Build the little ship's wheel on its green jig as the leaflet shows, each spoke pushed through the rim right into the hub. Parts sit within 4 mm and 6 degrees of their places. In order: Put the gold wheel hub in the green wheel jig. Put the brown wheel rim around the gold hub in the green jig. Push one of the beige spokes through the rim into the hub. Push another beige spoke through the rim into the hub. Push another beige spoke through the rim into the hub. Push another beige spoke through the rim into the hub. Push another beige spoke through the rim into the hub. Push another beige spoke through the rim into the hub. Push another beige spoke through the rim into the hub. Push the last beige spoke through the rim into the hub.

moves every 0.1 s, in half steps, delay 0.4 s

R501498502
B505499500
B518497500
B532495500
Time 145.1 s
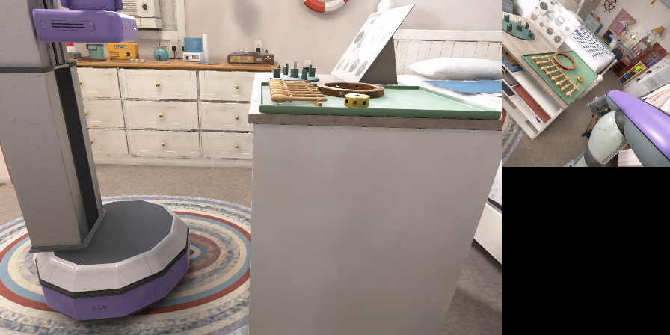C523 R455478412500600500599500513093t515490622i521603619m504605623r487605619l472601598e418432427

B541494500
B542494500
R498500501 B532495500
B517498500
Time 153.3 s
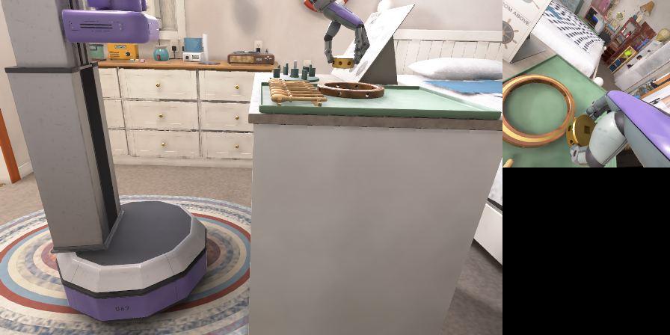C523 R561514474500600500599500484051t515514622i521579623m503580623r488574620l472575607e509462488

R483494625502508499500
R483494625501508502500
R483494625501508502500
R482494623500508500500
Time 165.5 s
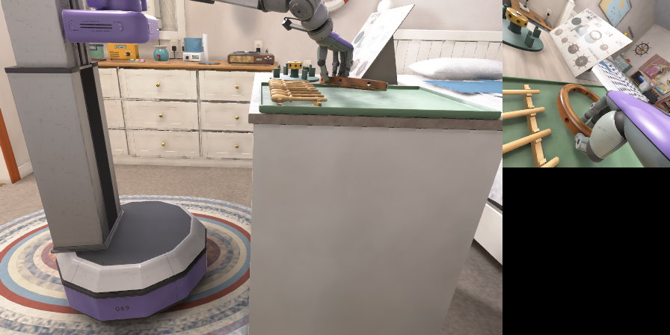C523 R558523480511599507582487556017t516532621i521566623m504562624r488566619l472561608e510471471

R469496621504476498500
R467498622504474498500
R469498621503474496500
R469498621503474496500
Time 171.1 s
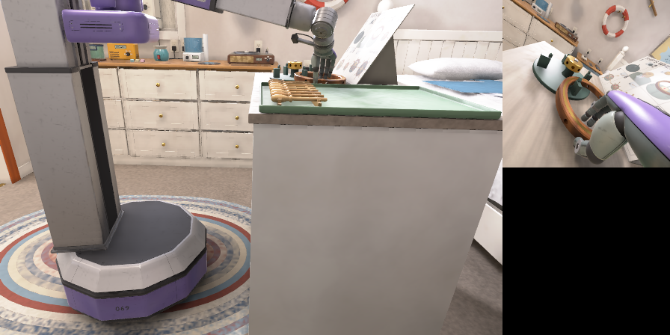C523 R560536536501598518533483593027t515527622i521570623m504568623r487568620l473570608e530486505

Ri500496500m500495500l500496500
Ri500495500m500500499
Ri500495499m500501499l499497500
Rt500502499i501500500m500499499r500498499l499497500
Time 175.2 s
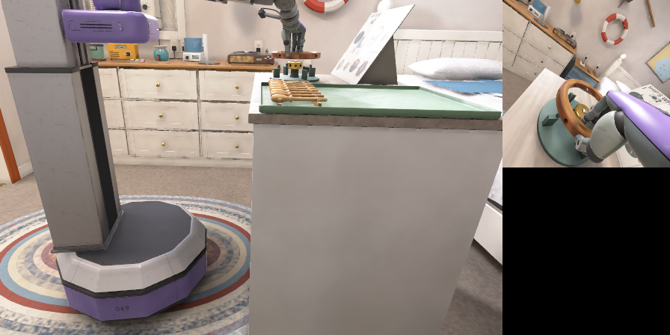C523 R537516563507598518536480591016t515530622i521561622m504561623r488564619l472558608e502469528

R497522499
R499512498
R499512498
R499510498
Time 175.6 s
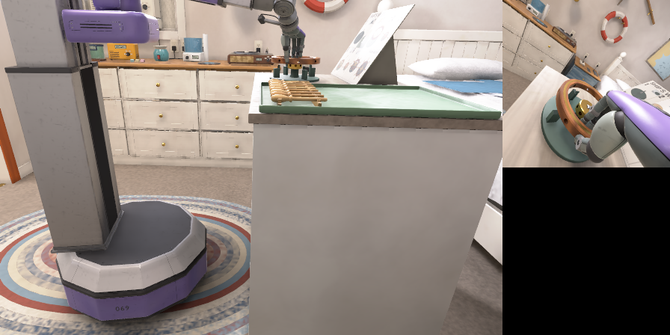C523 R537522562506598518537481591016t515529622i521561622m504561623r488564619l472558608e502474528

R497508499t499519493m501491496r500499500
hold
R497500499
hold
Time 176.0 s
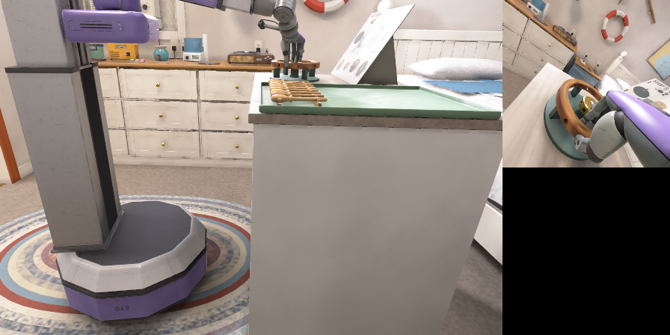C523 R537525562506598518537481591016t515529622i521561622m504561623r488564619l472558608e502477528

hold
Rt500515495i500492498m500493497
R500498500t500505498i500497499m500498499r500499500
Rt500499500i500501500m500501500r500501500
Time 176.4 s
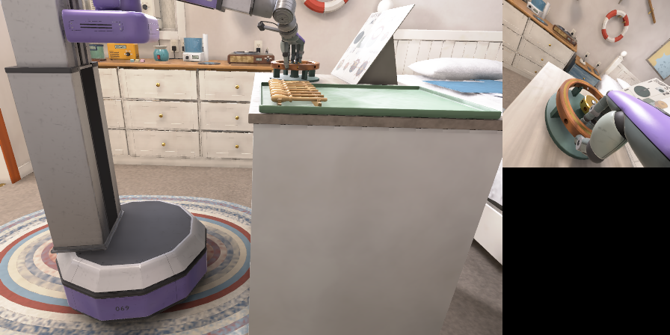C523 R537526562507598518537481591016t515529622i521561622m505560623r488564619l472558608e502477528

R499492498l500501500
R497472499i500501500m500501500r500502500l500502500
R497448499t499500500i500501500m500501500l500502500
R497436499t500498500i500503500m500503500r500503500l500504500
R499438498t500494500i500508500m500508500r500506500l500507500
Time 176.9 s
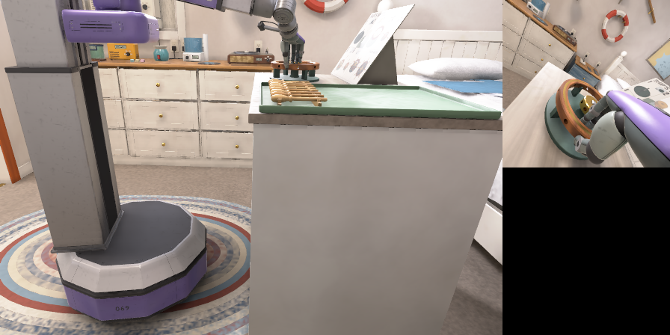C523 R537525562507598518537481591020t515527622i521562623m505562623r488565620l472558608e502477528

R500460500t500492500i500511500m500511500r500509500l499512500
Rt500495500i500508500r500506500l500511500
Rt500499500l501507500
Rl501503500
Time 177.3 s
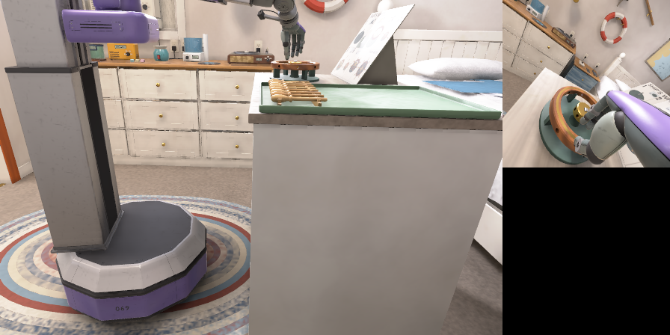C523 R537514562507598518537481591026t515525622i521566623m505566623r488569620l472563608e502467528

R499498498m499500500l500503500
hold
hold
R498498496
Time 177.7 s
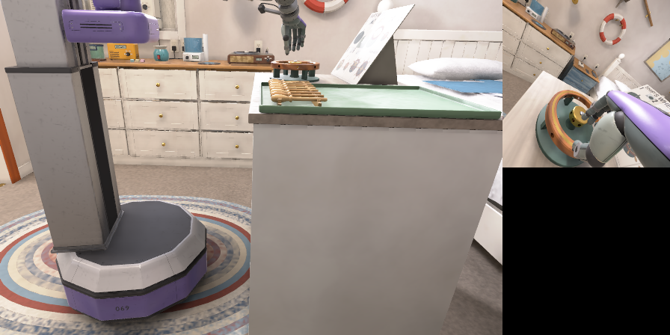C523 R537512562507598518537480591038t515521622i521574623m504574623r488575620l473575608e502466528

hold
R499498498
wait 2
Rt500499500i500502500
Rt500493502i499509500m500492497r500495499l500499500
Rt500482502i497519498m501479489r500481492l502488500
Rt500474500i495524496m502468473r502469479l506469490
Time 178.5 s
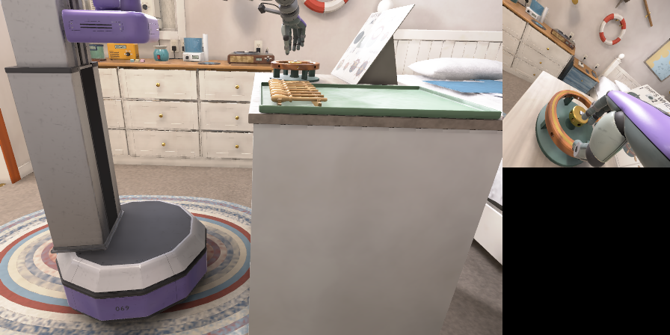C523 R537512562507598518537480591038t515521622i521574623m504574623r488575620l473576607e502466528

Rt501479499i496520496m502475472r503465466l507464475
Rt500486498m501485477r504477468l507472469
Rm501494489r502490481l504488477
Rm500497495l502495486
Rr500499497l502499494
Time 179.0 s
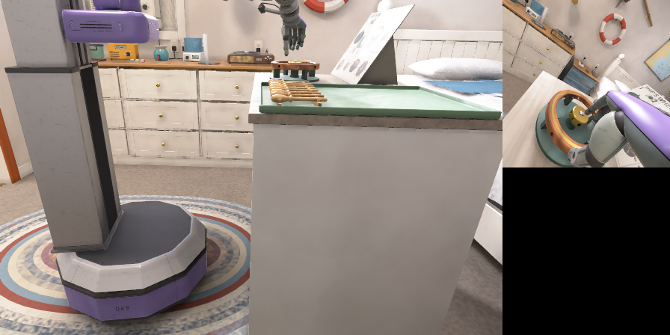C523 R537512562507598518537480591056t515500624i517596621m505546604r488548605l476553603e502466528

R502500495500506500500t500503500i499497501l502499495
R510500488499516498500t500507500i499494502
R523500475496534497500t500509500i499491503
R537500461494554496500t500510500i500490503
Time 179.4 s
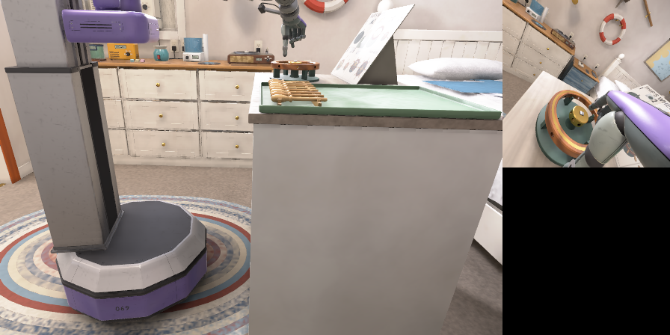C523 R537512562507598518537480591064t515490622i516603619m506537588r492532580l481533574e502466528

R544502449490574498500t500511500i500490502
R545504443488588499500t500511500i500490502
R537504445486594498500t500510500i500489501
R528502448486594498500t500507500i500489501
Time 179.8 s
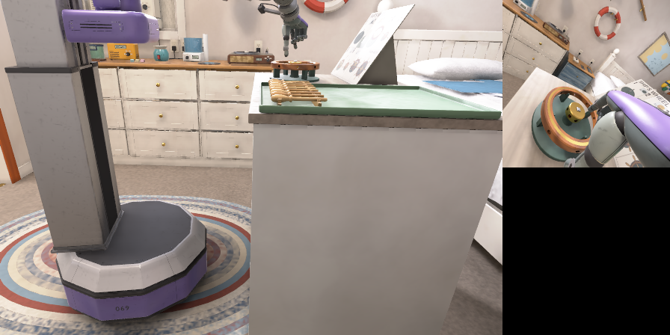C523 R540513559510598516551481584053t515498622i515596621m506536587r491531578l482532570e499466527

R513500451487594500500t500506500i500489500
R501500453487594502500t500505500i500490500
R487500453488596504500t500505500
R476500447489596505500t500506500i500494500
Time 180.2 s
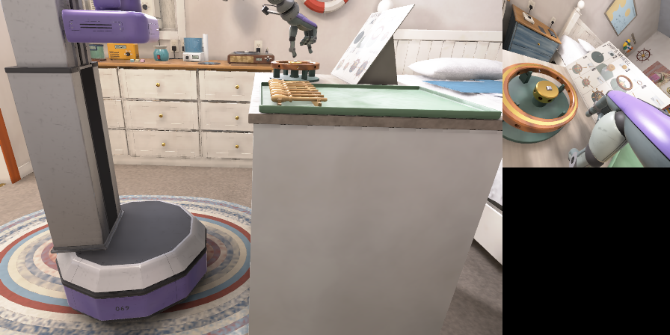C523 R549514547514599500590487541033t515511622i515582623m506536587r491531578l482532570e493465534

R463502440488596508500t500507500
R454502436492596511500t500508500
R446504433493596513500t500504500
R440504430496596513500i500499500
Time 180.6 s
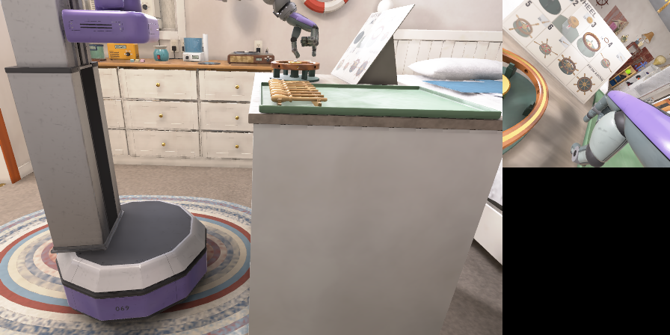C523 R548515537506599486597491478021t515518622i515571623m506536587r491531578l482532570e493464545

R437504429498594514500t500503500
R437504429500592513500
R444516438502580513500
R456534453501562511500
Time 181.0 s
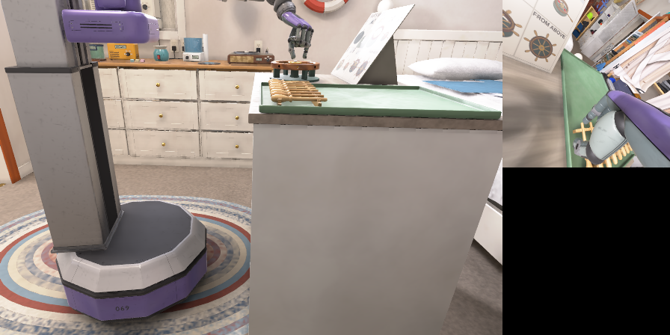C523 R538516524488598484563495423012t515525622i515568623m506536587r491531578l482532570e500465547

R471544470502540508500
R487540487500520504500
R493530495
hold
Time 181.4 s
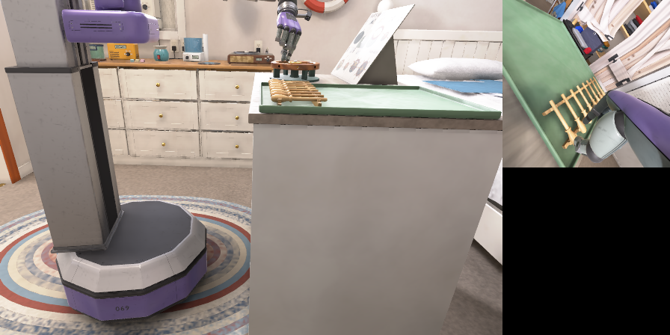C523 R526518511475597497509500400009t515528622i516567623m506536587r491531578l482532570e508467538

hold
hold
hold
hold
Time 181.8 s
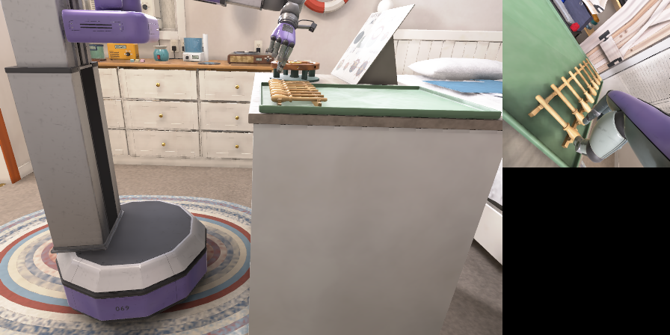C523 R524526509473596501496500400009t515528622i516567623m506536587r491531578l482532570e510473536

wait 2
R499508498
R499518498
R499528498
R499532498
R499528498
R499520498
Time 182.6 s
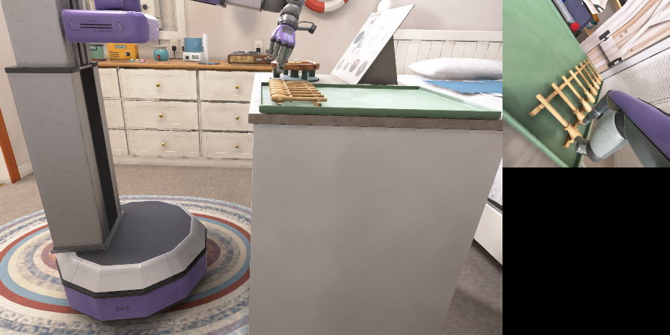C523 R524527509473596501496500400009t515528622i516567623m506536587r491531578l482532570e510474536

R500510500
hold
hold
hold
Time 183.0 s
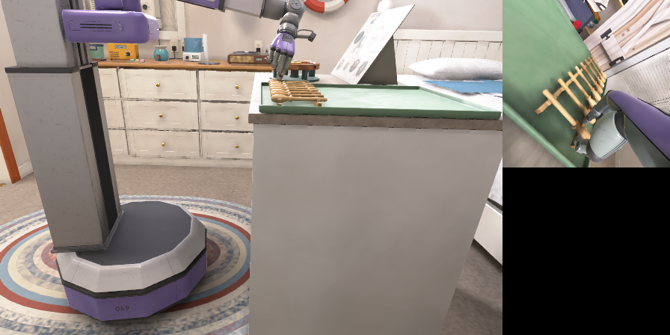C523 R524533509472596501496500400009t515528622i516567623m506536587r491531578l482532570e510479536

Rt500504499i500496499
Rt500506499i500494499
Rt500505500i500497500
Rt500504500i500501500
Rt500504500i500501500
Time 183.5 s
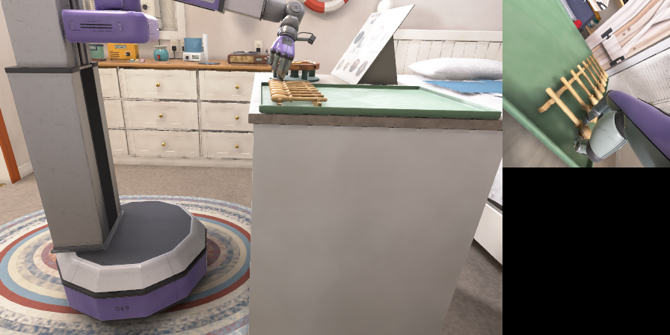C523 R524534509473596501496500400007t515529622i516566623m506536587r491531578l482532570e510480536

Rt500504500i501497500
Rt500504500i500498500
Rt500501499i499503500
Rt500506497i500497499m501499498r500500498l501500499
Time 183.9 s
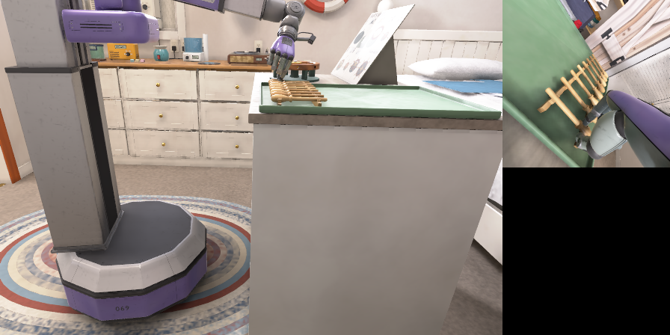C523 R524534509473596501496500400001t515535622i516564622m506536587r491531578l482532570e510480536

Rt501511495i501491498m501498496r500499496l501499496
Rt502514494i502488497m500498496r500499496l502499496
Rm500498496r500499496l502499496
R499488498m500498496r500499496l502500496
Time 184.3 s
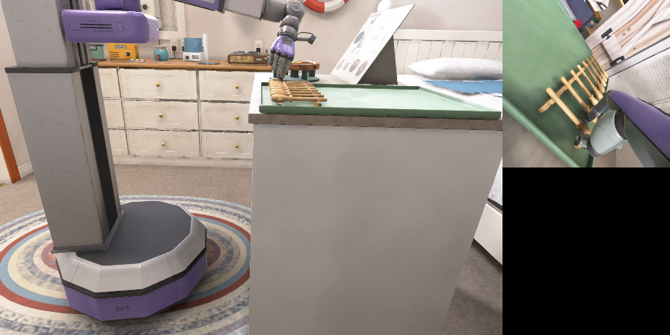C523 R524534509473596501496500400000t515536622i515564622m506536587r491531578l482532570e510480536

R499470498m500498496r500499496l501499496
R500446500500496500500t501512496m500499496r500499496l501499496
R502422504501490502500t501511496m500499496r500499496l500499496
R510424511501476502500m500499496r500499496
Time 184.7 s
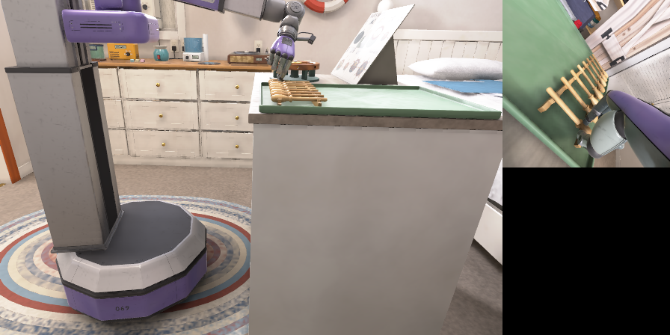C523 R524534509473596501496500400000t515538621i516563622m506534582r492530573l483531564e510479536

R518446522500456500500m500499496r500499496l500500498
R527472531500438500500m500499496r500500496l501501498
R531488538500426500500
R534498541500418500500m500500497r500500497l500501499
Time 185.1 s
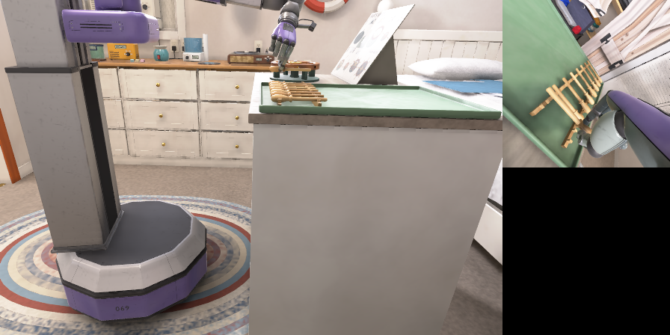C523 R525520510472596499504500400000t515538621i516563622m506532577r492529569l483530559e509468537

R535500543500416500500
R534500541500414500500m500500497r500500497
R534500541500416500500
R533502539501418497500
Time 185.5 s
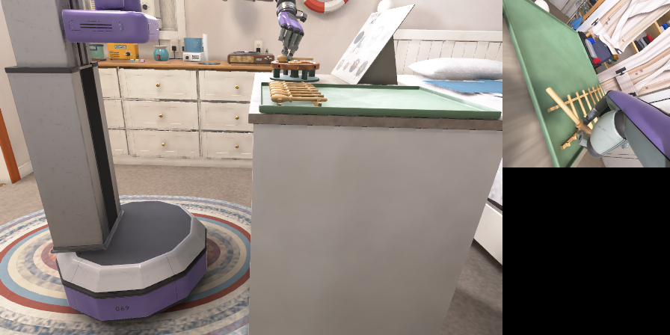C523 R531517517475596486551500414000t515538621i516563622m507532573r492529566l483531557e501465544

R532502537501420497500
R527514531501430497500
R521534523501448497500
R512544514502466499500
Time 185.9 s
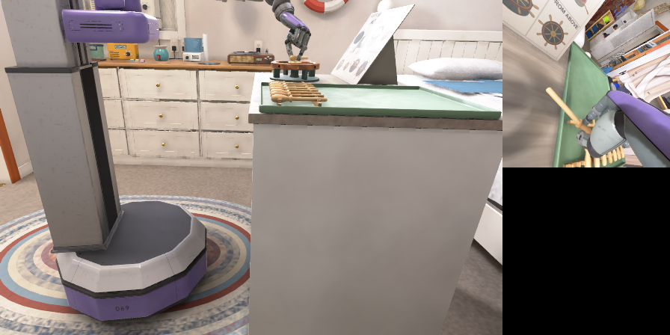C523 R539517525486595473590501456000t515538621i516563622m507532571r492529564l483531556e494465545

R504544507
R501530502502494499500
R500514500
hold
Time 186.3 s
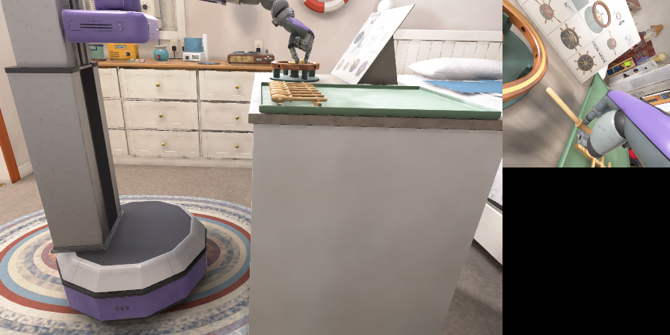C523 R544522530498595470600500494000t515538621i516563622m507532571r492529564l483531556e492469541

hold
Rt502511496m500501499l501500503
hold
hold
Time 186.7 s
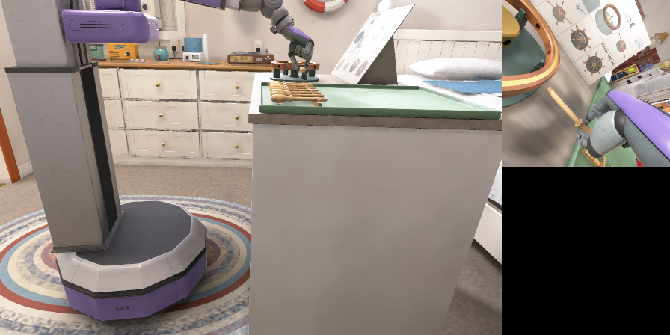C523 R544526530499596470600500496000t515538621i516563622m507532571r492529564l483531556e492473541

hold
Rl501500502
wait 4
R499500503503498501500
R499500507504498500500
R499500512
R498500514502498499500
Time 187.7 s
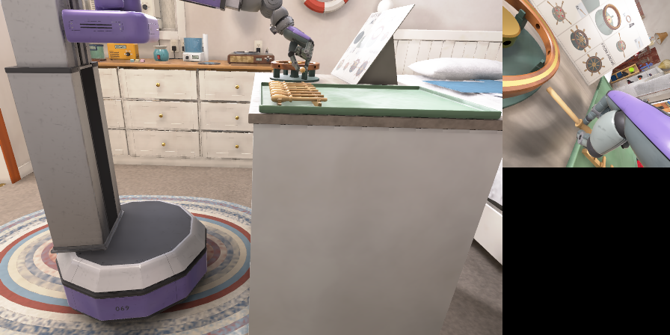C523 R544526530499596470600500496000t516538621i516563622m507533570r492529565l483531558e492473541

R499500521
R499498530
R500498540
R500498549
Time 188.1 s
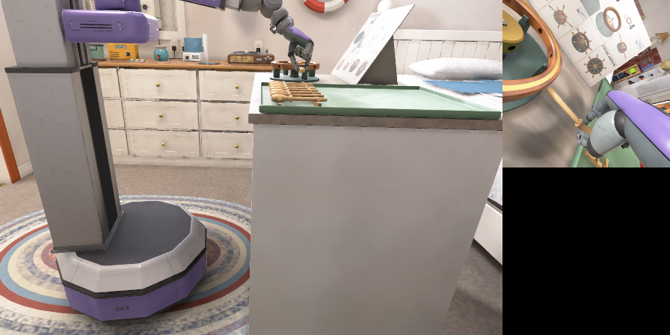C523 R544527533499596472600500498000t516538621i516563622m507533570r492529565l483531558e492473542

R501498551
R501498547
R501500533
R499500521
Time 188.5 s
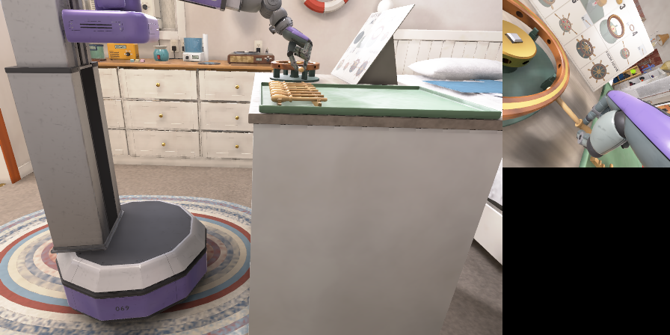C523 R544527541500596472600500498000t516538621i516563622m507533570r492529565l483531558e492473548

hold
R498498501
hold
hold
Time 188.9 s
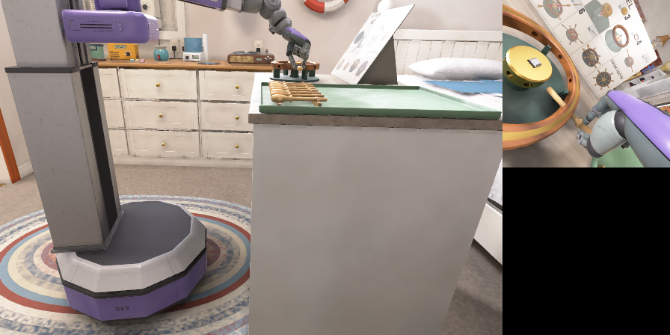C523 R544527548500596472600500498000t516538621i516563622m507533570r492529565l483531558e492473554

hold
R500498500
R499498503
R499498507500502500500
R498498510
R500498513
R499498516
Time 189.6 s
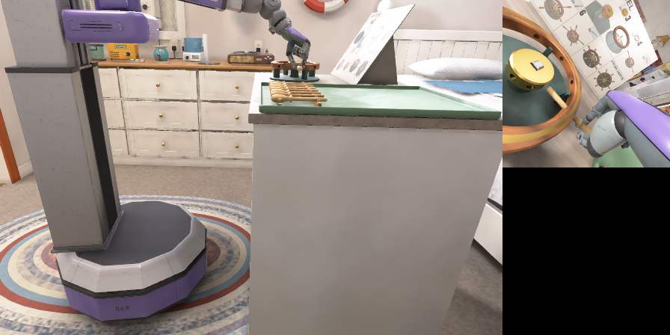C523 R544527549500596472600500498000t516538621i516563622m507533570r492529565l483531558e492473555

R499498516500502500500
R497498513
R499498507
hold
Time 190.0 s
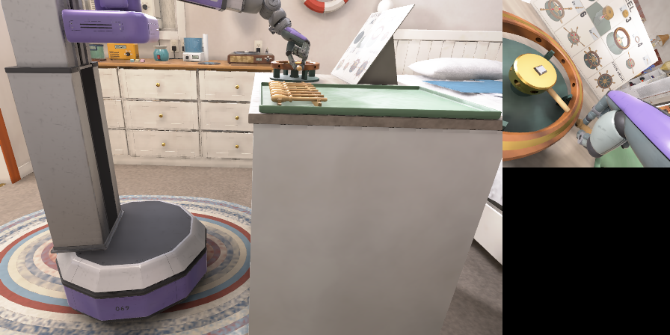C523 R544527551499596472600500497000t516538621i516563622m507533570r492529565l483531558e493473557

hold
R498498501t501506498i501495499r500500499l500500501
Rt501500500i500501500r500499500l501500500
R499500503t500499500r500500499l501500500
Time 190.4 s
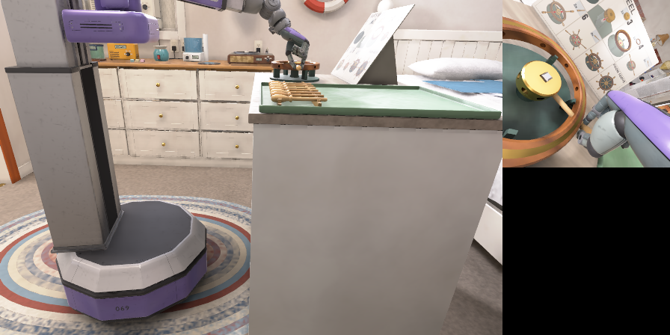C523 R544527554499596472600500496000t515538621i516563622m507533570r492529565l483531558e493473559

R499496503r500500499l501500500
R498480496500502500500t500499500i500501500l500500501
R495464489500508500500t500499500
R488452468500524500500t500498500i500502500m500500502r500500501l500500502
R480452447500542500500t500493500i499503500m500500506r499501506l500501505
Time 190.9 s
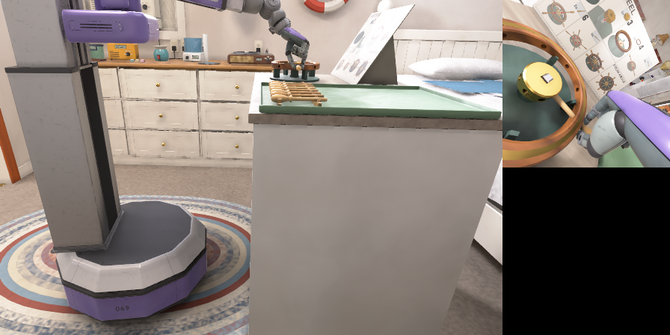C523 R544527554499596472600500496000t515537621i516564622m507533570r493528565l483531557e493473560

R473468420500562500500t500492501i499504501m500500509l500500505
R466488401500578500500m500502508r499502509l500501509
R462498389498588501500i500501500m500501505
R458498387498590501500i500499500m500501503r500502504
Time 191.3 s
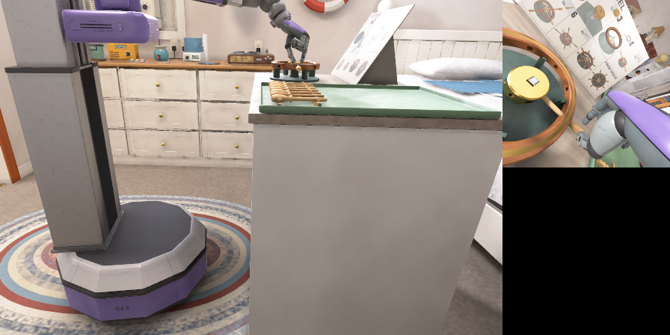C523 R542518549495596473598500481000t515534621i516566622m507533572r492528567l483531559e492466558

R458498385498590501500t500499500i500498500m500501503r500501502l500501502
R458500385498590501500m500501503l500501502
R459502388499588503500m500501503r500500501l500501502
R461506396499582503500m499502504
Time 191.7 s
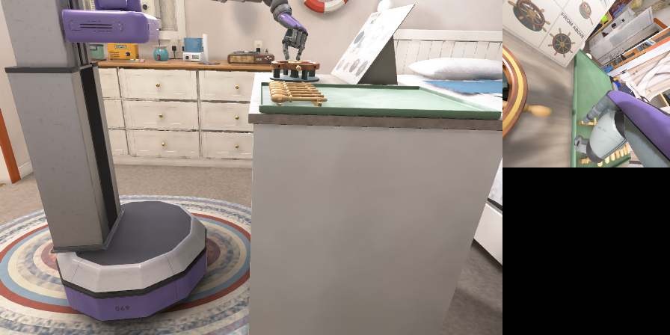C523 R534517528481596481571500430008t515528622i515569623m507534581r492531576l482532568e497465550

R468524415497566504500l500500502
R478540439496546502500
R488544468498526501500l500500501
R494536487
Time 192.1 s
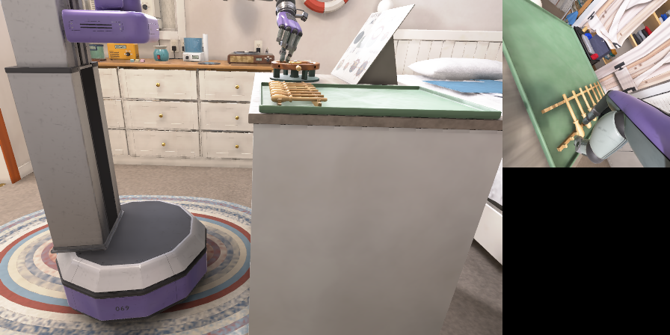C523 R526517506474596496519501402009t515528622i515567623m507535584r492531578l482532569e505465535

R496520497
hold
hold
hold
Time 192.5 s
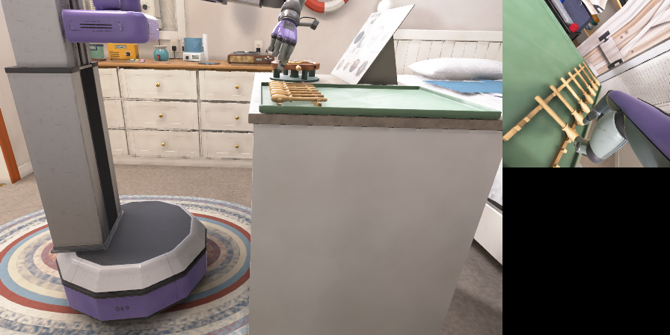C523 R523525498473596501496500400009t515528622i515567623m506536586r492531578l482532570e509472527

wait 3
R500508500
R500518500
R500528500
R499532498
R499528498
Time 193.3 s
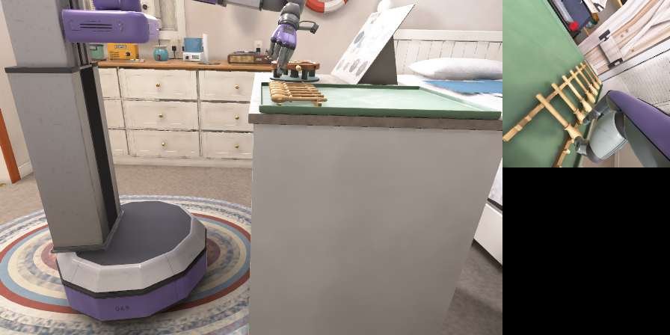C523 R523527498473596501497500400009t515528622i515567623m506536586r492531578l482532570e509473527

R499520498
R500508500500500500500
hold
hold
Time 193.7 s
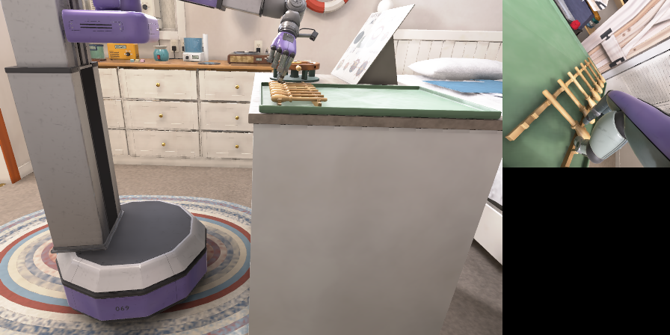C523 R523533498473596501497500400009t515528622i515567623m506536586r492531578l482532570e510479527

hold
Rt500504500i500496500
Rt500505500i501494499
Rt500505500
Rt500505500
Rt500504500i500502500
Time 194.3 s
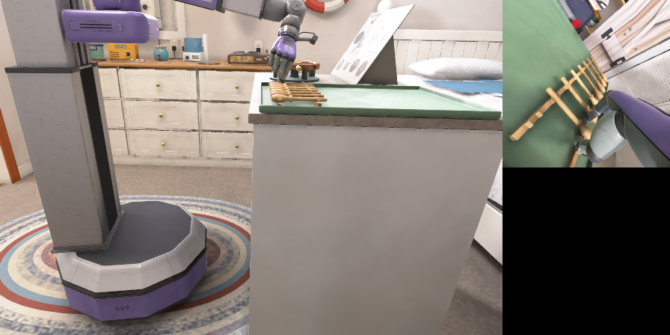C523 R523534498472596501497500400009t515528622i515567623m506536586r492531578l482532570e510480527

Rt500504500
Rt500503498i499502500
Rt501507497i500496500m501498497r500499496l501500497
Rt500504498i500498500m501498496l502499496
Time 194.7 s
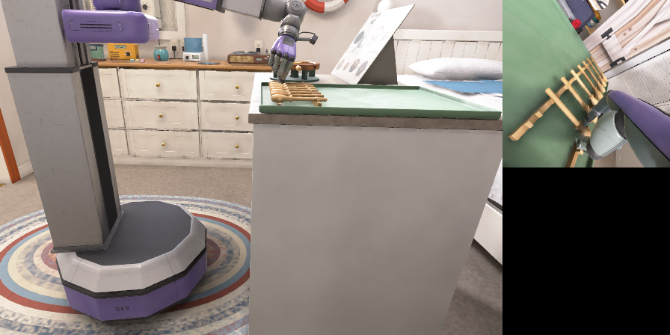C523 R523534498472596501497500400001t515533622i516562622m506536586r492531578l482532570e510480527

Ri500498500m500498496r500499496
R497488499t501506498i501496499m500498496r500499496l501499496
R497470499t501507498i501494499m500498496r500499496l501499496
R501444502500496500500m500499496r500499496l501499496
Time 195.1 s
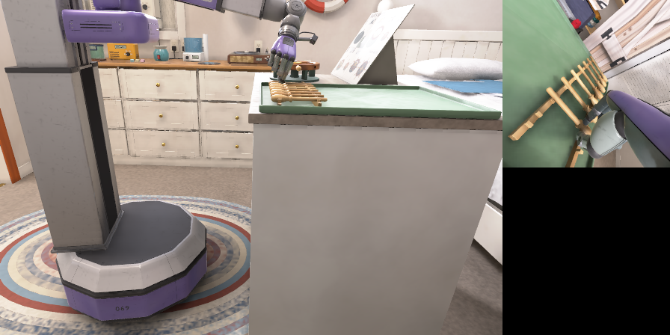C523 R523534498472596501497500400000t515537621i516563622m506535585r492531576l482532569e510480527

R505422511500490500500i501493499m500499496r500499496l501500497
R514424527501474502500t501507498m500499496r500499496l501500498
R524448548503452501500t501509497i501492498m500499496r500499496l501500498
R534474568503434501500t501511497i501491498m500499496r500499496l500500498
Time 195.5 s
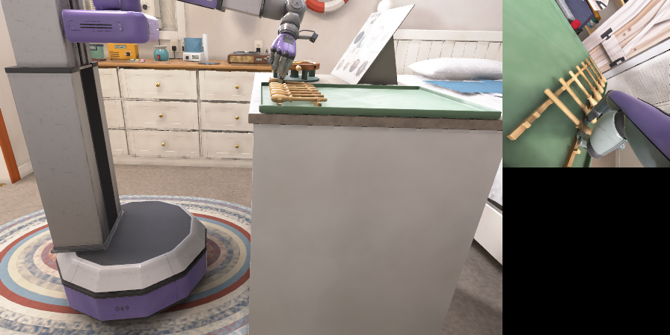C523 R523530498473596501497500400000t515538621i516564622m507533580r492530572l483531563e509475527

R541490582503422501500t501512496i501489497r500500496
R542498588503416501500t502513495i502487497m500500497l500501498
R541500591503414501500t502514495i502486497r500500497
R539500595502412499500m500501498
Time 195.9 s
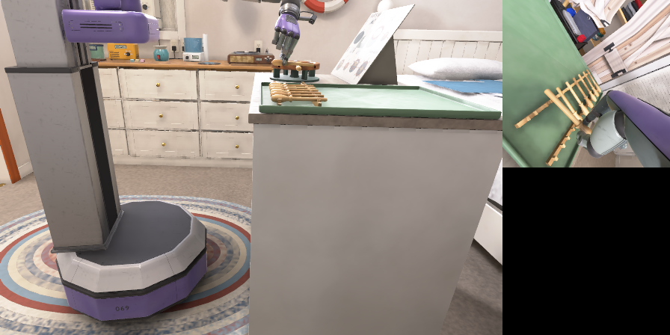C523 R527518505472596495521501402000t515538621i516563622m507532575r492528568l484530560e506465536

R536500594502414499500m500501498r499501498
R533500593503414501500t502515494r499501498
R531500592504414503500
R527500589504412503500
